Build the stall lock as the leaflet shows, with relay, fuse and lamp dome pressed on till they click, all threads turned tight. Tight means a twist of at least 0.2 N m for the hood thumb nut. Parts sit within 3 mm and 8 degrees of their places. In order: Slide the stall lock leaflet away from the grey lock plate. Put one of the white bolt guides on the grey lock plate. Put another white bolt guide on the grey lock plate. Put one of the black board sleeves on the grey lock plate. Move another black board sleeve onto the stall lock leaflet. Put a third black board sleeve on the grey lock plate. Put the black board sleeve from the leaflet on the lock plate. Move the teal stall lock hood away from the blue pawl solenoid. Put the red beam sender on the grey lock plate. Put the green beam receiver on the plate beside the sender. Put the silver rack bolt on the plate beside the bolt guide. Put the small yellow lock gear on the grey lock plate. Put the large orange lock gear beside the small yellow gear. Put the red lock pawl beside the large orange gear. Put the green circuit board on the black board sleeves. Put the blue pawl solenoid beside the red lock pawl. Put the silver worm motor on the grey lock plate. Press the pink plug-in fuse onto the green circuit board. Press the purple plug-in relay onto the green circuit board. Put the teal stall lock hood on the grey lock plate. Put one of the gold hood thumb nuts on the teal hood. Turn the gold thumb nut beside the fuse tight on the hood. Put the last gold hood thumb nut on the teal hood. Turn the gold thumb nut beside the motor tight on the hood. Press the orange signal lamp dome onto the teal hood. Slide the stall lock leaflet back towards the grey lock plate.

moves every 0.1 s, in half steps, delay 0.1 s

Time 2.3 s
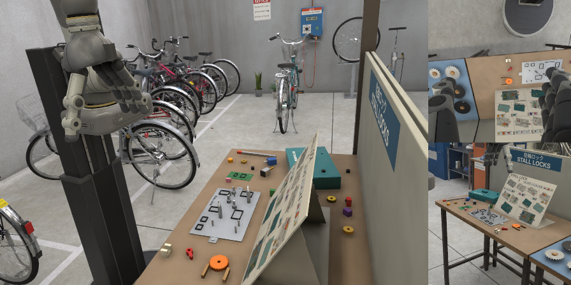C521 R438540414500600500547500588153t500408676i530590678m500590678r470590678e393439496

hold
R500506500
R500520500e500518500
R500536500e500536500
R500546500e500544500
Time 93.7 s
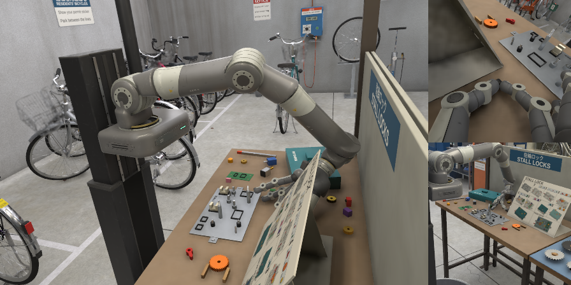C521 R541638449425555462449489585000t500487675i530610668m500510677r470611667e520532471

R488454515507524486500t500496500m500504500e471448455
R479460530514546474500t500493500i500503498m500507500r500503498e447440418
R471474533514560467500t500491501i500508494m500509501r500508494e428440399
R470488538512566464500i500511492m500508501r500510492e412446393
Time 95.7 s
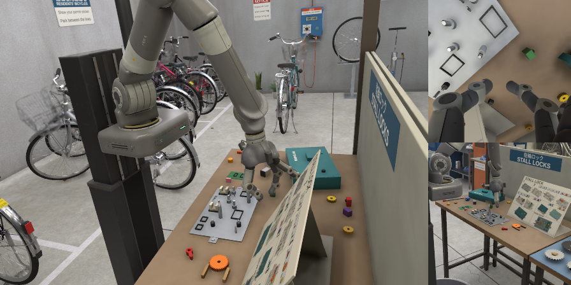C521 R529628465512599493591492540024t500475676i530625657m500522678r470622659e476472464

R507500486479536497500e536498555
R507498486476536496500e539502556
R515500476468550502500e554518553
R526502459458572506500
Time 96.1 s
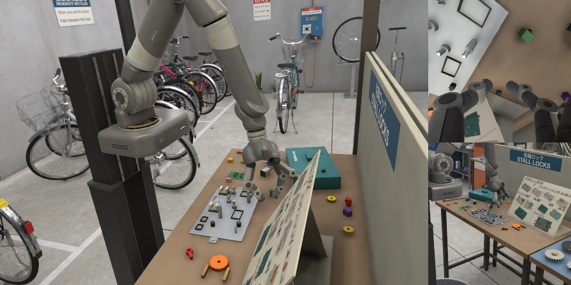C521 R531628461510596475599494516024t500475676i530625657m500522678r470622659e483471476

R532506451454580510500
R532508451458574516500
R520520465469554515500e581582526
R508534483483528511500
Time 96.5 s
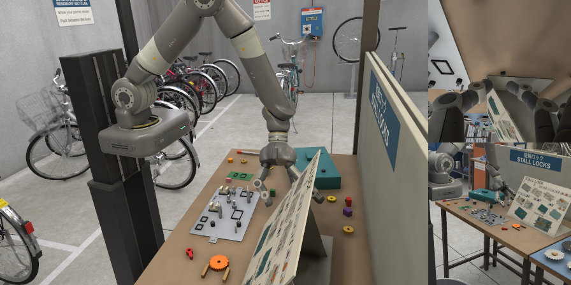C521 R537628450482584449593497463024t500475676i530625657m500522678r470622659e501484484

R501530494493510504500
hold
hold
hold
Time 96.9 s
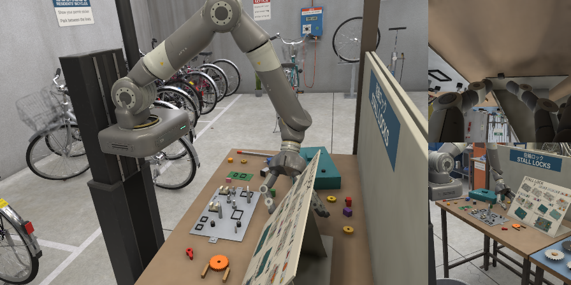C521 R538633448471579446587498451024t500475676i530625657m500522678r470622659e508493487

R498504497502492499500t500501500m500499500r500502498
R497510492504482500500t500504499i500499501m500494498
R495510489506478498500t500501500i500500499m500499500
R493506490508476497500t500507498i500497502m500489497r500501499
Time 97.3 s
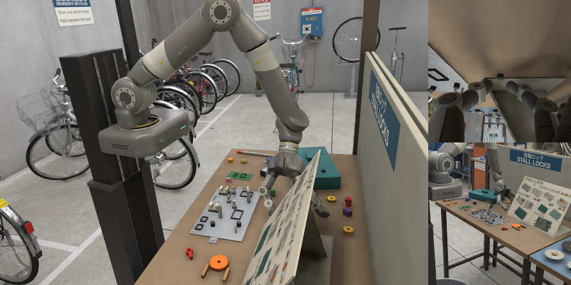C521 R537634447475580445590498457022t500476676i530625657m500521678r470622660e508492486

R493504490508476497500t500500501i500501499m500502501r500504496
R495506489507478500500
R495508489507478500500t500497501
R496510491507480500500
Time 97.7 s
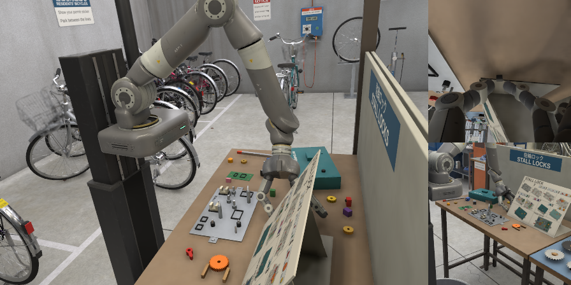C521 R536636445486583446596499474017t500478676i530625657m500518677r470621660e505489485

R496514493504488500500t500499500r500505496
R498516497
R502512499r500503497
hold
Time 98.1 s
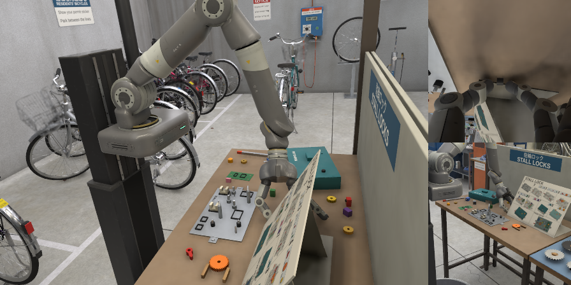C521 R536638444491585448599500483020t500477676i530625657m500521678r470624658e504489483

hold
R501504502500502500500t500504500m500496500
R501500502501502502500
R501500502501502502500t500504500m500496500
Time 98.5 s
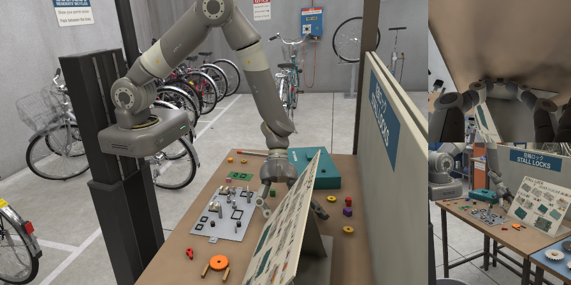C521 R536638443490585448598501483020t500477676i530625657m500520678r470625657e505489483

Rt500505500m500496500
Rt500504500m500496500
Rt500505500m500496500
Rt500502500m500499500
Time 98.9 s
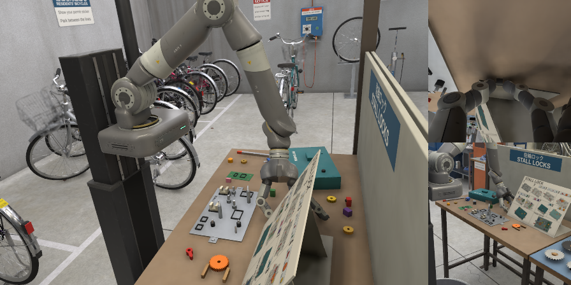C521 R536638444489585448598502482010t500482676i530625657m500515678r470625657e505489483

Rt500502499i500497502m500496498r500498502
Ri500493506r500493506
Rt500503499i500493506m500494498
Ri500494505m500495499r500492506
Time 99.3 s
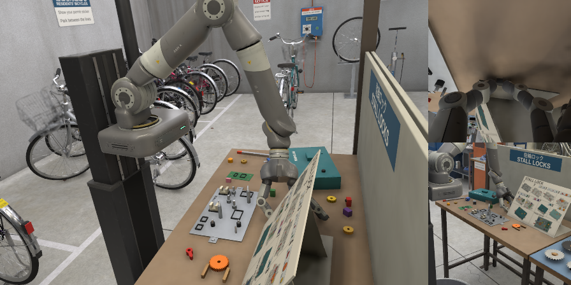C521 R536638444489585448598502482008t500483676i530622659m500514678r470623658e505489483

Ri500493506r500493505
R500498500i500493505m500496499r500493505
R500492500i500494504
R501476502503504501500i500498502
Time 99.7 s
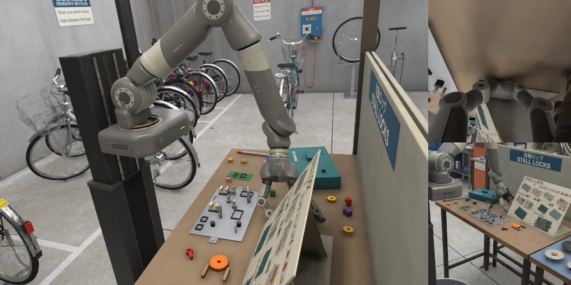C521 R536638444489585448598502482008t500483676i530616664m500514678r470614665e505489483

R504462507504514500500t500503499i500497502r500498501
R517470522516540495500m500498499
R528486536527568490500i500499500
R534496545532582484500t500503501i500513489m500498501r500514489e483514433
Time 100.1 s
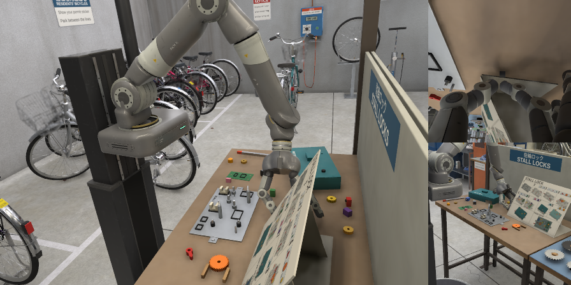C521 R537633445486586452596501474002t500485675i530612667m500510677r470611668e501485480

R533498548531586478500i500514489e479510435
R530498550528588473500t500503501r500512491
R530500550523586469500t500501500m500500501
R528502546515580469500t500503498i500498502m500495498r500498502
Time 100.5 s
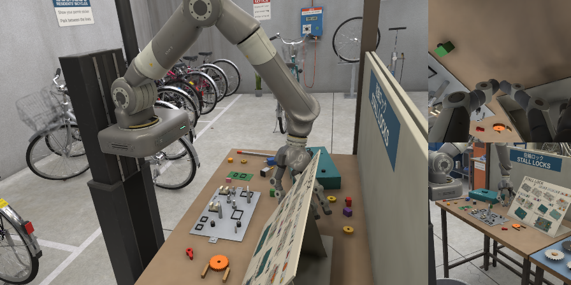C521 R544631458480597488557501418000t500488676i530624658m500509678r470623658e497487468

R517502530509552480500t500504498i500493506r500493506
R505502511503518491500i500493506r500493506
R500502500t500503499i500492506r500492506
R499500498502500499500i500494505r500493505
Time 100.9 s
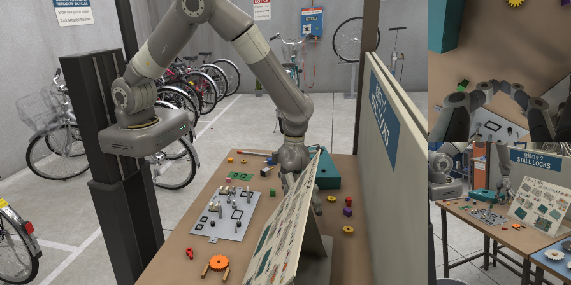C521 R548632464493600500522501403000t500488676i530619661m500508678r470619661e493484467

Ri500494504
Rr500496503
R494500499498494501500i500498501
R469502496497470507500t500499500i500504497m500501500r500502498
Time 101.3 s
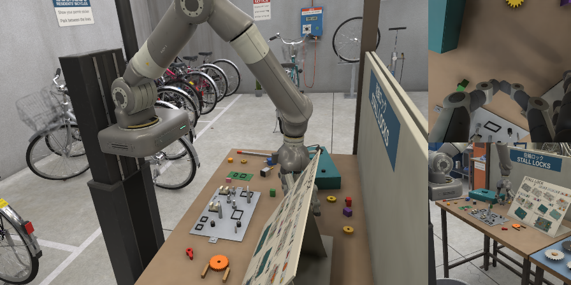C521 R548632464493600500522502403000t500488676i530612667m500508678r470613666e493484466

R446504490494442513500t500492500i500510493m500508500r500509493
R440506477489418516500t500488500i500512491m500513500r500513490
R448506464485404517500t500490500i500509493m500511500r500510493
R473506451481402515500r500505495
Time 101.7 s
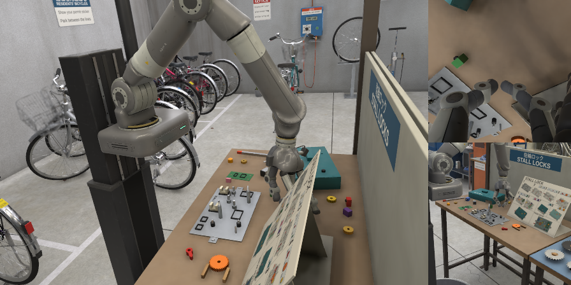C521 R538633461487599492559501419008t500483676i530621661m500514678r470619661e492482468

R498506437479408511500e511500521
R514506441481426508500r500502498e511504514
R518504455486446504500
R511502476492472503500
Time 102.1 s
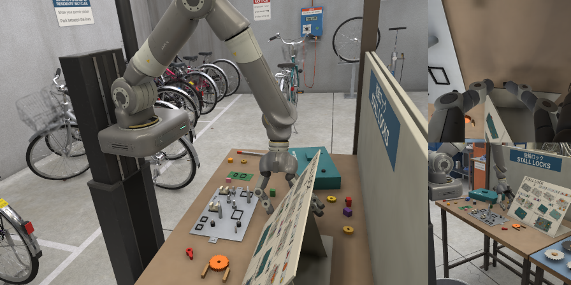C521 R536634449492595470597500474021t500477676i530624658m500521678r470620661e494482471

R505500492497492499500
hold
R500500500
hold
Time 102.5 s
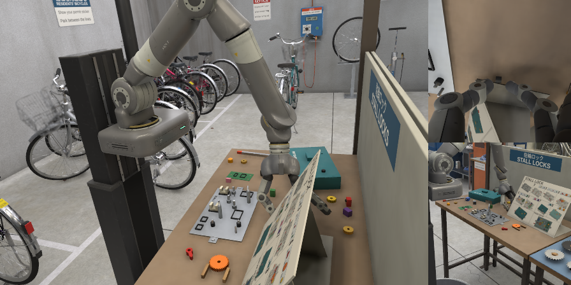C521 R538634445495594466599500486021t500477676i530624658m500521678r470623659e495482472

R498506497500502500500
R497512492500504500500
R498514489
R499510491
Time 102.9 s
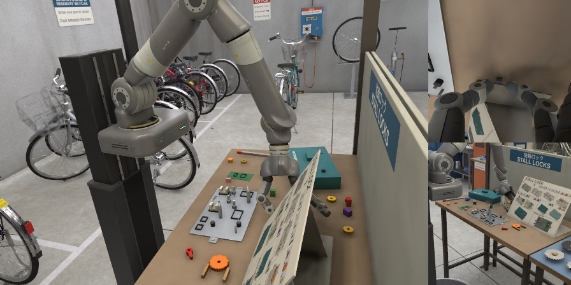C521 R538636445495594466599500485021t500477676i530624658m500521678r470623659e495483472

R498508494
R500508496
R499506498
hold
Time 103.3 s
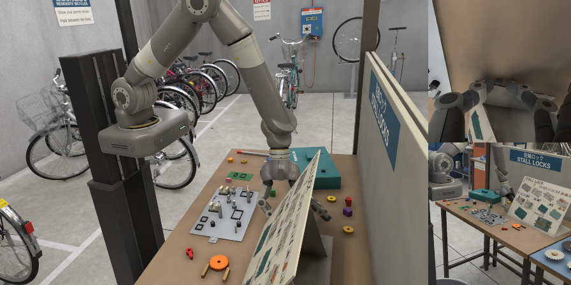C521 R538638443495594466599500485021t500477676i530624658m500521678r470623659e496485471

hold
hold
Rr500502498
Rt500504500m500496500
hold
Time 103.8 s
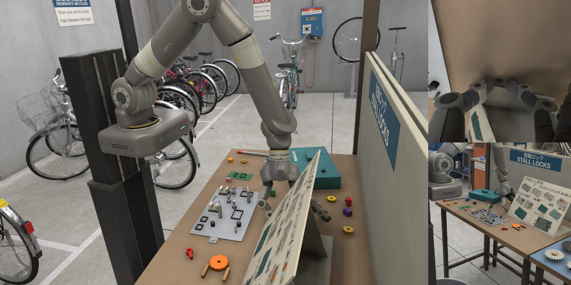C521 R537638443495594466599500485021t500477676i530624658m500521678r470623659e497485471

Rt500504500m500496500r500502498
Rt500504500m500496500
R500502500t500504500m500496500
Rt500504500m500496500
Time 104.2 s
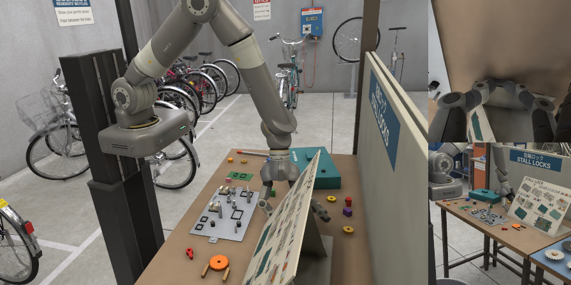C521 R537638443495594466599500485011t500482676i530624658m500516678r470622660e497485471

Rt500504500m500499500
Rt500502499m500496498r500502498
Rt500503498i500497503m500494497r500499501
Ri500494505r500496503
Rt500504499i500493506r500495504
